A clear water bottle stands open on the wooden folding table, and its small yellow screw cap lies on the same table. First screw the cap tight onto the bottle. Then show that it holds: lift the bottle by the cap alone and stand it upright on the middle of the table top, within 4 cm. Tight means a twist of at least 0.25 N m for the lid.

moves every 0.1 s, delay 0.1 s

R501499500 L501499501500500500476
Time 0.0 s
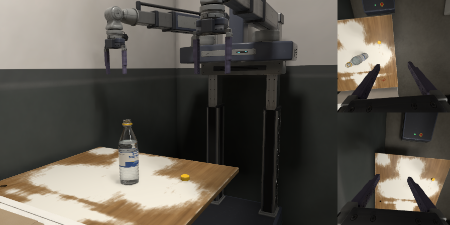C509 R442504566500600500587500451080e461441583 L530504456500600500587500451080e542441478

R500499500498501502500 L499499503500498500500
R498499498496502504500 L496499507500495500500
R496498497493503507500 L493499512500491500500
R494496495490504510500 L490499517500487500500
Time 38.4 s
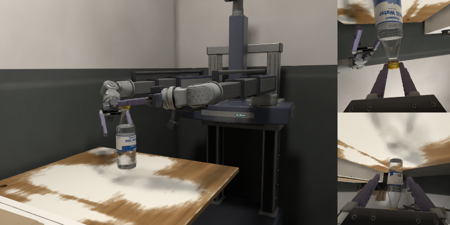C509 R455555499527557423595499532080e455519565 L461526481406510532468500405031e534519482

L474497494
L478497495
L484498497500499500500
L490498498
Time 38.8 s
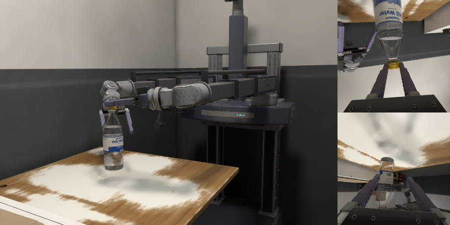C509 R455555499527557423595499532080e456519565 L451526478406510532467500405031e524519479

L496497499
hold
L501497501
hold
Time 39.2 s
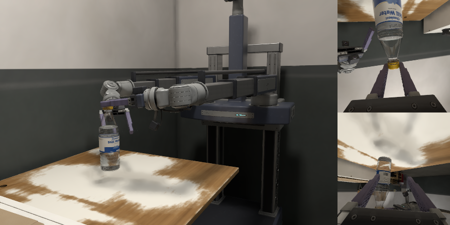C509 R455555499527557423595499532080e455519565 L448526478406510532468500405031e522519478

hold
hold
hold
L501497502
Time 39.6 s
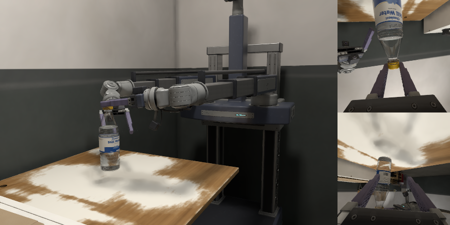C509 R455555499527557423595499532080e455519565 L448526478406510532468500405031e522519478

hold
hold
hold
L501498500
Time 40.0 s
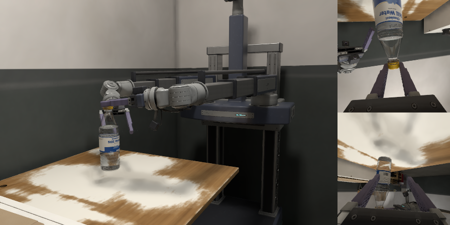C509 R455555499527557423595499532080e455519565 L448526478406510532468500405031e522519479

R501503501e502504500 L501502500e500504499
R501511501e502513500 L501510501e500513499
R501520500e502520500 L501519501e500520500
R501525500e502524499 L501525501e500524500
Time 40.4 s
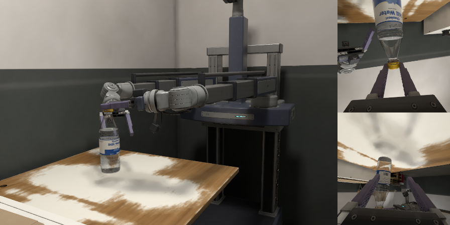C509 R455557499527557423595499532080e456521565 L448528478406511532468500405031e522521479

R501525501e502524499 L501525501e500524499
R501522501e501524501 L501520501e500524499
R500514501e501517501 L501512501e500517499
hold
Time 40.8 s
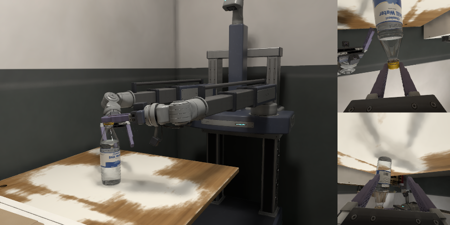C509 R455568499527558423595499532080e456531565 L448539478406511532468500405031e522531479

hold
R501499500
hold
hold
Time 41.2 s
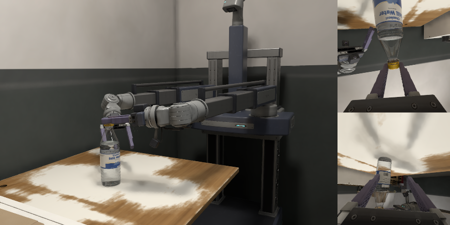C509 R455569499527557423595499532080e456533565 L448539478406510532468500405031e522533479

L501500499500500499537
L501501499
L501501499
hold
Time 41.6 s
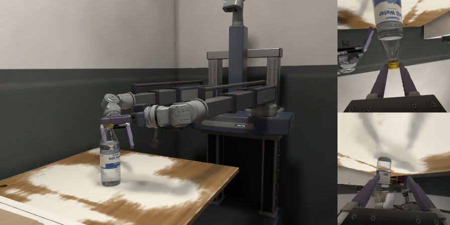C509 R455569499527557423595499532080e456533565 L448539478406510532468500405031e522533478

hold
L502500500
L508499498
L517499495
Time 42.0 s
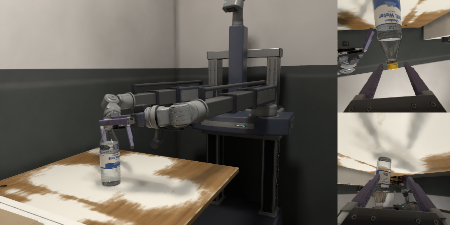C509 R455569499527558423595499532080e456533565 L449540477406511532468500405066e522533478

L527498492
L533499490
L535499489
L532499490
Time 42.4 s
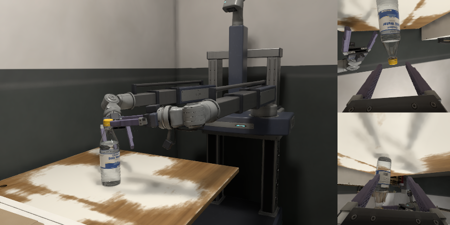C509 R455569499527558423595499532080e456533565 L460540474406511531468500405068e530533476

L527498492
L519498494
L511499497
hold
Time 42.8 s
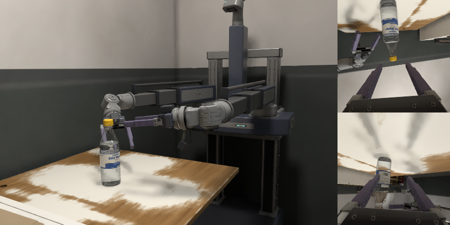C509 R455569499527558423595499532080e456533565 L469540470406511532468500405068e540533473

L501499501
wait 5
L499499500
hold
L500499501
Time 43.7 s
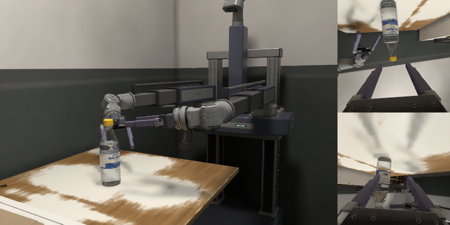C509 R455569499527558423595499532080e456533565 L470540470406511532468500405068e541533472

hold
hold
hold
hold
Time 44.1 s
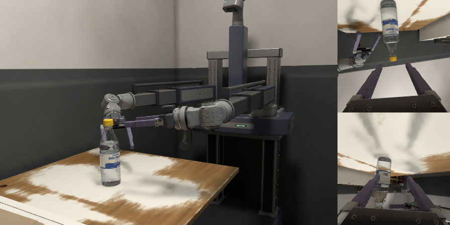C509 R455569499527558423595499532080e456533565 L470540470406511532468500405068e541533473

hold
hold
hold
hold
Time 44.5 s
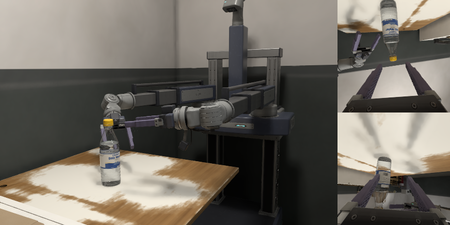C509 R455569499527558423595499532080e456533565 L470540470406511532468500405068e541533473

hold
hold
hold
hold
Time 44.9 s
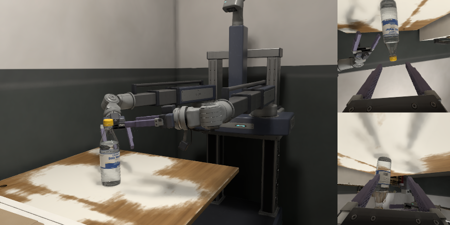C509 R455569499527558423595499532080e456533565 L470540470406511532468500405068e541533473

done
